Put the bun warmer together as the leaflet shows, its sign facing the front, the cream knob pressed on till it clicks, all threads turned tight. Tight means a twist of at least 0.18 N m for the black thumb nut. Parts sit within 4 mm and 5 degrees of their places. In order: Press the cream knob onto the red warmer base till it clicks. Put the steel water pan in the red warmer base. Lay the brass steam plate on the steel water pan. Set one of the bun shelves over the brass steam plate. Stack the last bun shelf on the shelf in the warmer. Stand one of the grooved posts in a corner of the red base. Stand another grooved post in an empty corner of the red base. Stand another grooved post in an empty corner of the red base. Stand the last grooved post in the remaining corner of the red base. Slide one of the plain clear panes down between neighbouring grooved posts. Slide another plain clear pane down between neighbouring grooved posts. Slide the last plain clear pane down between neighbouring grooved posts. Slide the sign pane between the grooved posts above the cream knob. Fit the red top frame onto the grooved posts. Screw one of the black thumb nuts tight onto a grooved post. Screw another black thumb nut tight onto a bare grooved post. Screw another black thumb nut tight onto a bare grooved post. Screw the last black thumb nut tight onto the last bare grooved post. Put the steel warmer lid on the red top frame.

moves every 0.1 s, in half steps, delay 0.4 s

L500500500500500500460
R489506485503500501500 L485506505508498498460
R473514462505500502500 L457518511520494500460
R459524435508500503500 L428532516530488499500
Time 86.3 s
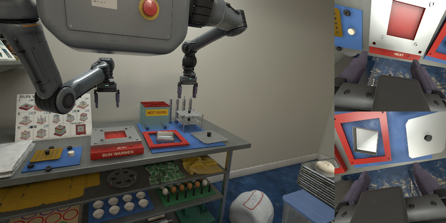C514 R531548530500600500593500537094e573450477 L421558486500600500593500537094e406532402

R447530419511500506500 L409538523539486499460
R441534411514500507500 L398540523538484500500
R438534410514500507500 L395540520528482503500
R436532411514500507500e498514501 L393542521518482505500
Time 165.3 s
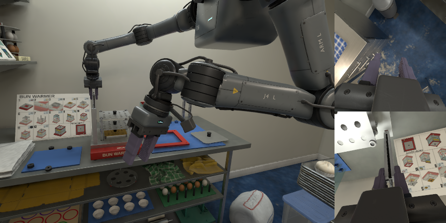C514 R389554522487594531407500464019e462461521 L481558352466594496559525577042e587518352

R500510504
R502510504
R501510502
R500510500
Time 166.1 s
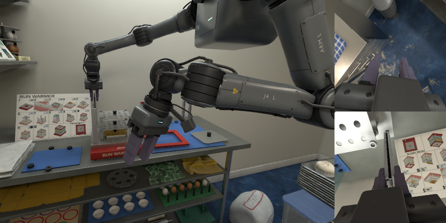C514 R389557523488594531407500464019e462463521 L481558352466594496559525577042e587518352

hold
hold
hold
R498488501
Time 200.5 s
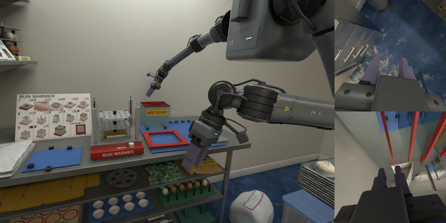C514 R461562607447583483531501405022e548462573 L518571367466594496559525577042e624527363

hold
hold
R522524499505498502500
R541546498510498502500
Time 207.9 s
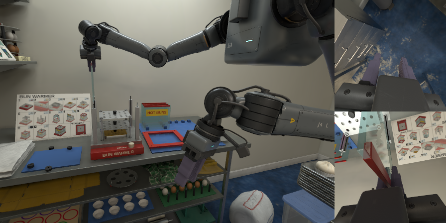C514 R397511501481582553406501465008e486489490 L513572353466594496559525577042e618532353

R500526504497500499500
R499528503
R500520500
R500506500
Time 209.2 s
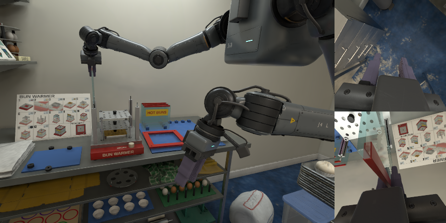C514 R397517501481584552406501465008e487491491 L513572353466594496559525577042e618532353

R499504503
R501506502
R501510502
hold
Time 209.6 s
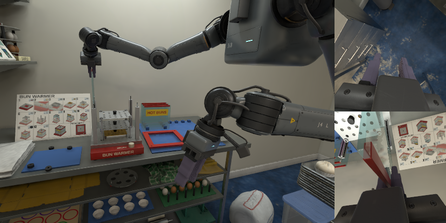C514 R397519501481584552406501465008e487491491 L513572353466594496559525577042e618532353

hold
hold
R501524497
R502550495503500501500
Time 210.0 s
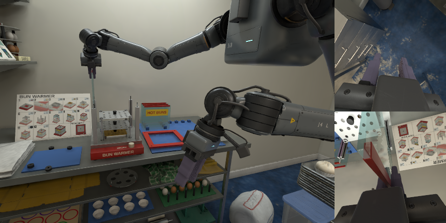C514 R397520501481584552406501465008e488491492 L513572353466594496559525577042e618532353

R503564496
R500566496503500501500
R501576497
R502586499
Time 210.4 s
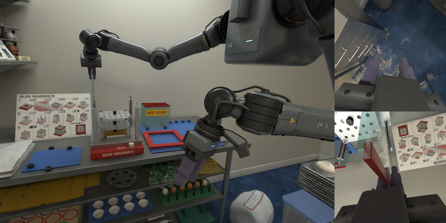C514 R397523501481584551406500465008e488492492 L513572353466594496559525577042e618532353

R501590502
R500586500
R500578500
R500568500
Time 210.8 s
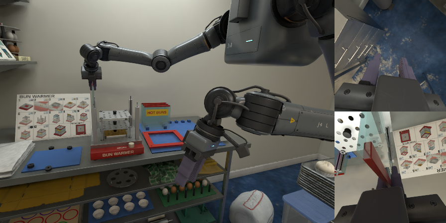C514 R397538500481582553406501465008e490495494 L513572353466594496559525577042e618532353

R500552500
R502536499
R500518500
R500504500
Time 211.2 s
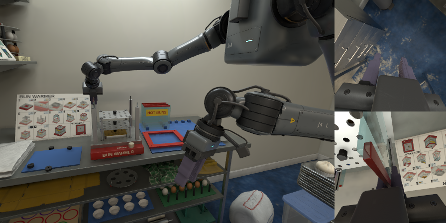C514 R397558501481582553406501465008e491497493 L513572353466594496559525577042e618532353

hold
hold
R500500500500500500514
hold
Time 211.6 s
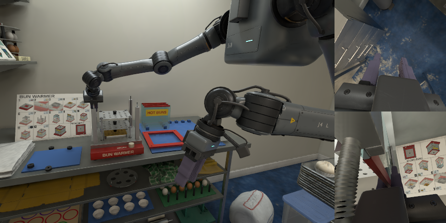C514 R397566501480583553406500465008e490497491 L513572353466594496559525577042e618532353

hold
hold
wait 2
R500482500
R500448500
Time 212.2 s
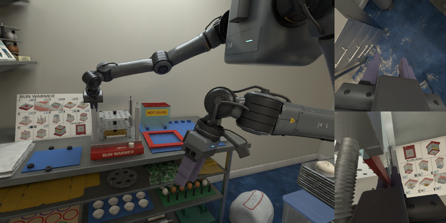C514 R397566501481582553406500465009e490497491 L513572353466594496559525577042e618532353

R498432505498504501500
R499436512493510503500
R500452518485526509500
R500472524476546520500
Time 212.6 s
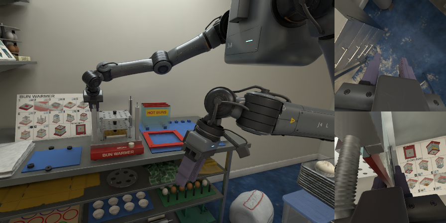C514 R397565500481582553406501465022e490497492 L513572353466594496559525577042e618532353

R499484527472560526500
R500488533471562529500
R498488538473564528500
R501490546472566524500
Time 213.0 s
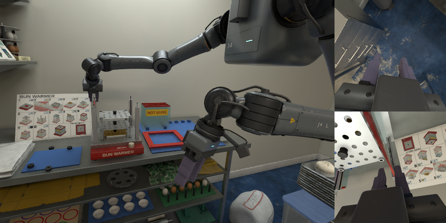C514 R397551503482585550403495475022e491496495 L513572353466594496559525577042e618532353

R504490547471566522500
R507492548473564523500
R510492550475566523500
R513494556475568516500
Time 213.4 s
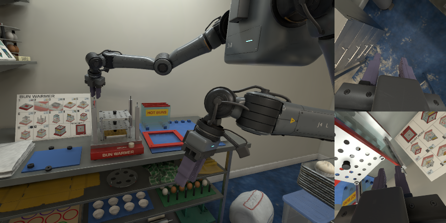C514 R397548510485591538406474524022e493499498 L513572353466594496559525577042e618532353

R514496558474566515500
R515494557474566519500
R521498559475568518500
R526502561475570512500
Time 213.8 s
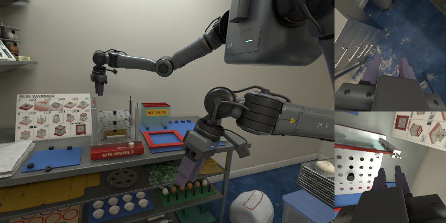C514 R399546521484595526437470572022e496502501 L513572353466594496559525577042e618532353

R527502562474570510500
R527502562475568512500
R533506562474568510500
R539508564472570506500
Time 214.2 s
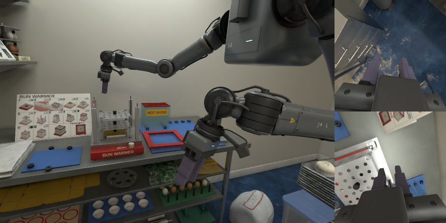C514 R402546534482597514485484598022e498504503 L513572353466594496559525577042e618532353

R541510565471568505500
R542510562472568506500
R546514560474570506500
R549516559472568502500
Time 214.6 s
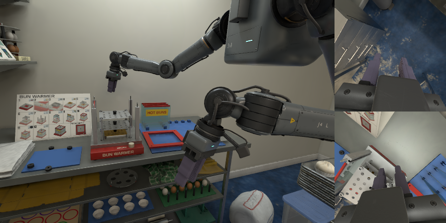C514 R409546548479598503538505592022e500506505 L513572353466594496559525577042e618532353

R552516560472568502500
R554516559470568503500
R557520555470568503500
R560522553470568501500
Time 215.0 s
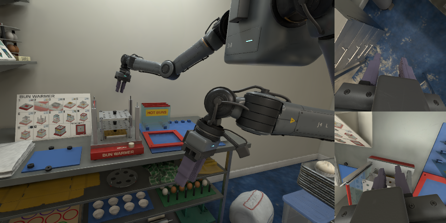C514 R418549562474596494579525556022e503507508 L513572353466594496559525577042e618532353

R563522550469568499500
R565522549467566500500e511492524
R566524546467566500500
R569526543466566498500
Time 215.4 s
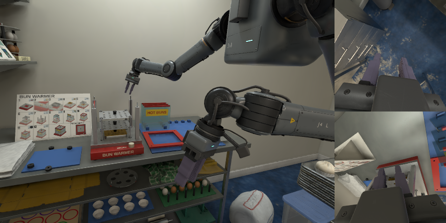C514 R430553574467593487594534502022e505507512 L513572353466594496559525577042e618532353

R571530539466566498500
R572528537464566499500
R567528530467558500500
R554528526474546501500
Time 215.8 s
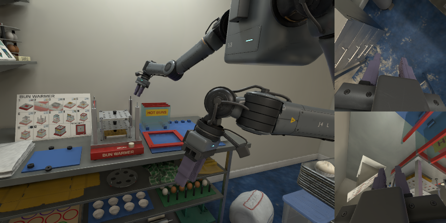C514 R445558585459589483580527447022e508507517 L513572353466594496559525577042e618531352

R534522515483530501500
R514510507492514502500
hold
hold
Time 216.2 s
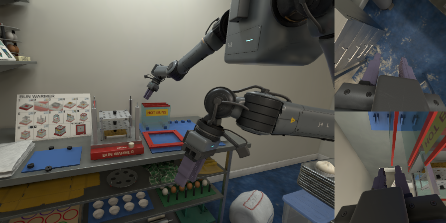C514 R460564594450585482545507411022e512507521 L513572353466594496559525577042e618531353

R525508502507500501500
R550520503510500502500
R543540502507500501500
R518552505
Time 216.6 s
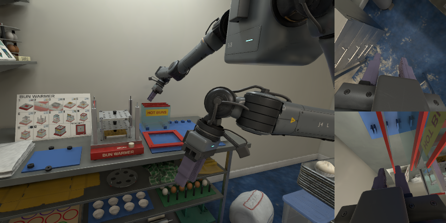C514 R465567596446583482531500405022e513507523 L513572353466594496559525577042e618531352

R503550505503500501500
R502542504503500501478
R500528500500500500500
hold
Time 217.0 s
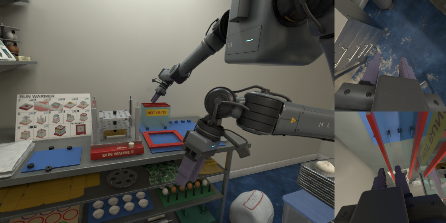C514 R472572596446583487531505405022e515511520 L513572353466594496559525577042e618531352

R498502501
hold
hold
hold
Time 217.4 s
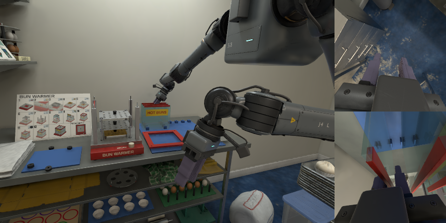C514 R473581597445583487531506405022e516510522 L513572353466594496559525577042e618531352

hold
R500466500
R496428497503502501500
R477402480510502507500
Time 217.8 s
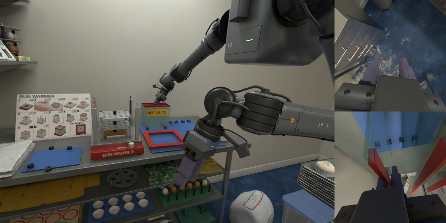C514 R473581597445583486532505405008e516510522 L513572353466594496559525577042e618531352

R459394460516500515500
R448398440518498520500
R446396437521496521500
R445396435519496522500
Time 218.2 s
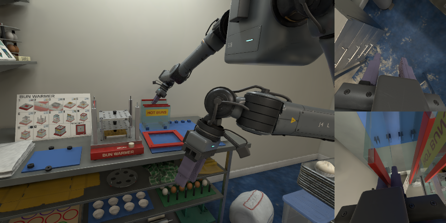C514 R472571596445583488531507405008e515511520 L513572353466594496559525577042e618532352

R446398432515498522500
R449402429508498518500
R449406424503496512500
R443420416497496508500
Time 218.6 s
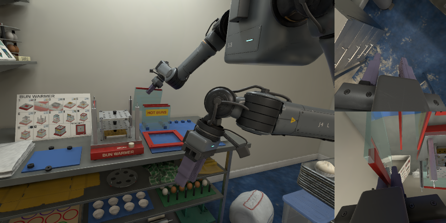C514 R461548583434575500529526408008e510517503 L513572353466594496559525577042e618531352

R437436408494496505500
R432444406489496501500
R427444410488496497500
R421444416486496489500
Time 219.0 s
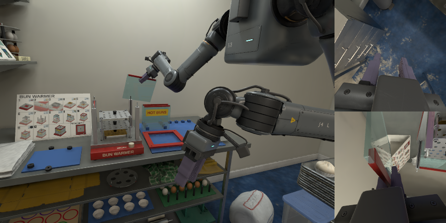C514 R450527567426567502527534410008e509520491 L513572353466594496559525577042e618531352

R415448423483498482500
R407464433480498472500
R404480446480498467500
R427498466485500474500
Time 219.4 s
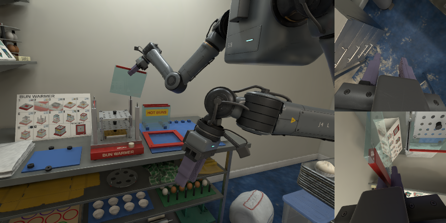C514 R434515546427568495530526408008e510522489 L513572353466594496559525577042e618531352

R454514482490500483500
R479514492
R493504499499500498500
hold
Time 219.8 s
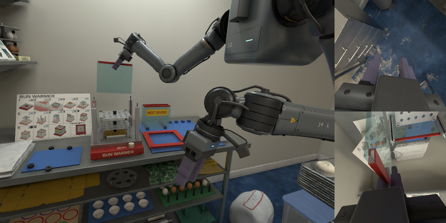C514 R414508532443581483535505407008e502511498 L513572353466594496559525577042e618531352

hold
hold
hold
hold
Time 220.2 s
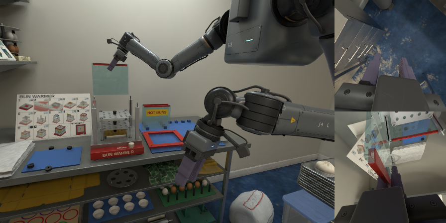C514 R410511530448583481535500406008e497505497 L513572353466594496559525577042e618531352

R499498503
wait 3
R500484500
R500470500
R498470501502500495500
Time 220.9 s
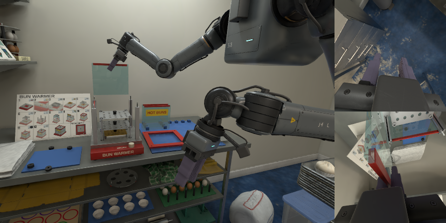C514 R410511531448583481535500406008e497505497 L513572353466594496559525577042e618531352

R500484500505500487500
R502506499511500471500
R504528498515500457500e491476524
R503536501515500462500e493486508
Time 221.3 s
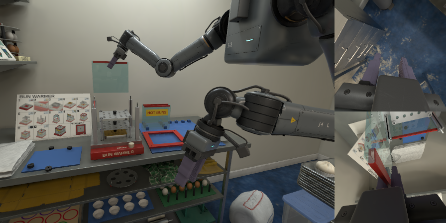C514 R410507531448583481535500406008e497504499 L513572353466594496559525577042e618531352

R502536499511500473500e494490501
R500534500505500487500
R500532500
R502520499500500500500
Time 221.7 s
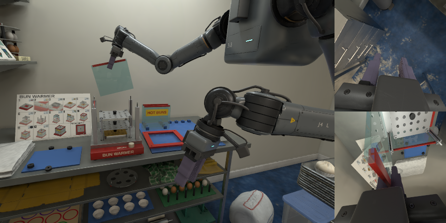C514 R411510531471595489535500406008e495499505 L513572353466594496559525577042e618532353

hold
hold
hold
hold
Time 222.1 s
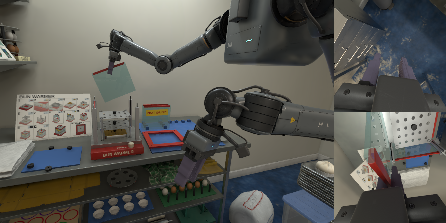C514 R411517530479598492535500406008e495499504 L513572353466594496559525577042e618532353

hold
R499498498501500497500
hold
R500498500500500500500
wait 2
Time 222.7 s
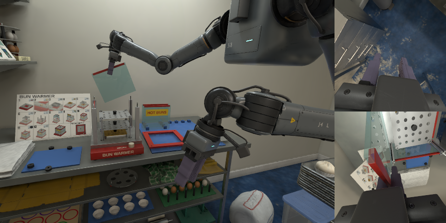C514 R411517530479598493535500406008e495499504 L513572353466594496559525577042e618532353

hold
R498484501
R498470501
R498464501e496494500
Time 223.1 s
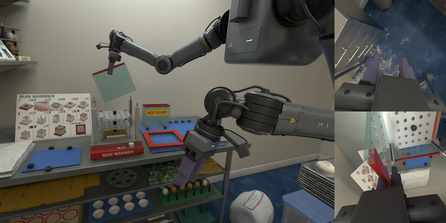C514 R411517530480598493535500406008e495499504 L513572353466594496559525577042e618532353

R500468500e498504490
R502472499497500504500e499506487
R499478498496500511500
R497498499492500526500
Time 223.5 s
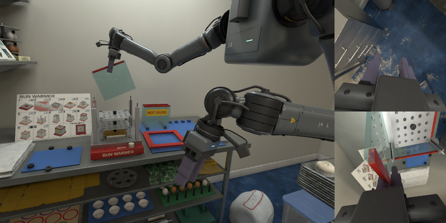C514 R411513530480598493535500406008e495497505 L513572353466594496559525577042e618532353

R497518499486500537500
R500530500488500532500
R498532501492500521500
R498530501
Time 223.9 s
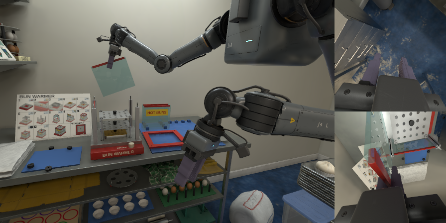C514 R410508530474596491535501406008e494498502 L513572353466594496559525577042e618532353

R500530500
R500516500500500500500
R500504500
hold
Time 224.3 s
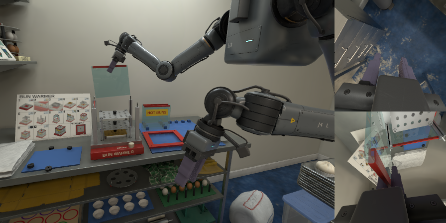C514 R410515530454587483535500406008e498508493 L513572353466594496559525577042e618532353

hold
R500500500
R500502500
R500504500
R501506502
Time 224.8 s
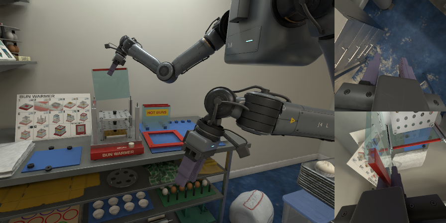C514 R410518530454587483535500406008e499510491 L513572353466594496559525577042e618532353

R500508500
R497508499
R497508499
R497508499
R500510500
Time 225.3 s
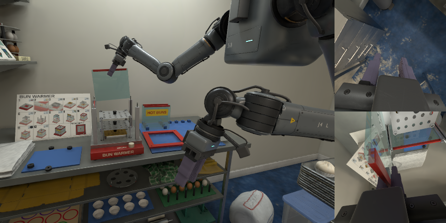C514 R410519530454587483535500406008e499510491 L513572353466594496559525577042e618532353

R500508500
R500504500
hold
hold
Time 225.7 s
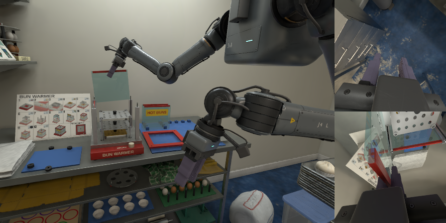C514 R410521530454587483535500406008e499510490 L513572353466594496559525577042e618532353

R504522503499500503500
R506548504498500505500
R508564503
R506566504499500503500
